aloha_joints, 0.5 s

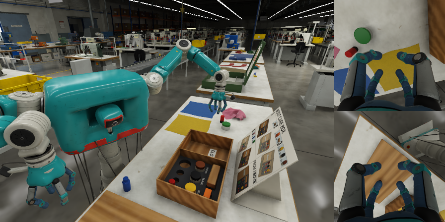R joints 87 72 -72 124 101 -87 -40, 373 -243 202, 1 0 -100, -35 94 0, 48, tips 0 -30 123, 31 0 123, 0 31 123, -31 0 123. L joints 51 131 -82 110 -64 60 -50, 216 627 158, 1 -2 -100, 81 -59 2, 44, tips 0 29 123, 28 0 123, 0 -29 124, -28 0 123. Torso joints 445. Base. Camera 817 -185 616, -73 52 -43, 58 81 -1
[0.898, 2.287, -1.425, 1.927, -1.108, 1.051, -0.874, 0.35, 0.000, 0.029, 0.123, 0.028, 0.000, 0.123, 0.000, -0.029, 0.124, -0.028, 0.000, 0.123, 1.514, 1.257, -1.253, 2.173, 1.771, -1.514, -0.694, 0.38, 0.000, -0.030, 0.123, 0.031, 0.000, 0.123, 0.000, 0.031, 0.123, -0.031, 0.000, 0.123, 0.445, 0.000, 0.000, 0.000]

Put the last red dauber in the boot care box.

[0.900, 2.245, -1.576, 1.581, -0.979, 1.077, -1.317, 0.35, 0.000, 0.029, 0.123, 0.029, 0.000, 0.123, 0.000, -0.029, 0.124, -0.029, 0.000, 0.123, 1.514, 1.257, -1.253, 2.173, 1.771, -1.515, -0.694, 0.38, 0.000, -0.030, 0.123, 0.031, 0.000, 0.123, 0.000, 0.031, 0.123, -0.031, 0.000, 0.123, 0.445, 0.000, 0.000, 0.000]
